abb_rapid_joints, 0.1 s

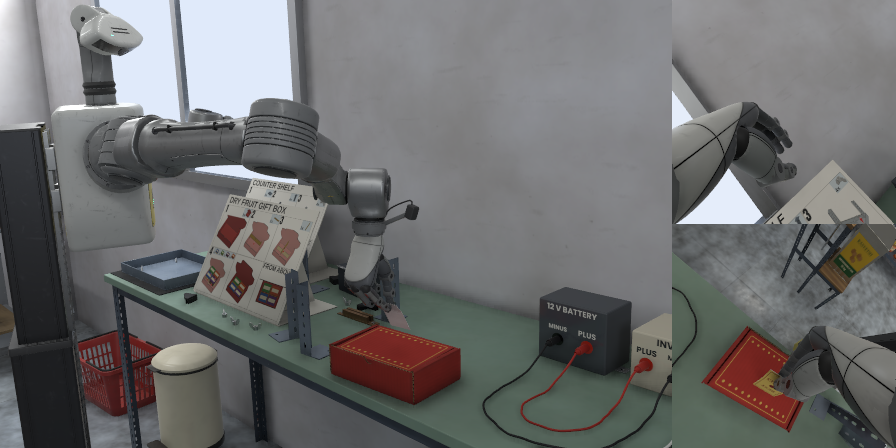R joints 69 81 -85 128 84 -72 -144, 530 -347 160, 49 24 -84, -76 -36 -54, 0, tips 18 44 134, 18 55 135, 7 49 68, -12 46 60. L joints -31 91 17 136 -1 -37 92, 538 430 393, 64 0 -77, -77 0 -64, 24, tips 15 -31 135, 25 -71 135, 7 -71 135, -11 -43 71. Torso joints 784. Base. Camera 20 -1554 613, 32 92 -22, 94 -33 -5
T_ROB_R: MoveAbsJ [69.0,80.8,-85.5,127.7,84.2,-72.0,-143.7], vmax, fine, tool0;
T_ROB_R: g_MoveTo 0.0;
T_ROB_R: Set_thumb [17.5,44.2,133.9];
T_ROB_R: Set_index [17.9,55.5,135.5];
T_ROB_R: Set_middle [6.6,49.0,67.8];
T_ROB_R: Set_ring [-11.5,46.3,60.4];
T_ROB_L: MoveAbsJ [-31.5,90.6,16.6,136.0,-1.0,-36.9,91.7], vmax, fine, tool0;
T_ROB_L: g_MoveTo 23.8;
T_ROB_L: Set_thumb [15.3,-30.8,134.6];
T_ROB_L: Set_index [25.3,-71.0,135.2];
T_ROB_L: Set_middle [7.0,-70.7,135.3];
T_ROB_L: Set_ring [-10.8,-43.5,70.9];
Set_torso [783.9];
Set_base [0.0,0.0,0.0];

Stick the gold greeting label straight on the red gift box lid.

T_ROB_R: MoveAbsJ [69.0,80.8,-85.5,127.8,84.2,-72.0,-143.7], vmax, fine, tool0;
T_ROB_R: Set_thumb [18.2,55.8,130.0];
T_ROB_R: Set_index [20.8,42.0,130.5];
T_ROB_R: Set_middle [6.6,48.5,68.0];
T_ROB_R: Set_ring [-11.6,46.4,60.5];
T_ROB_L: Set_thumb [15.3,-31.1,134.5];
T_ROB_L: Set_ring [-10.9,-43.9,70.4];
Set_base [0.1,0.1,0.0];
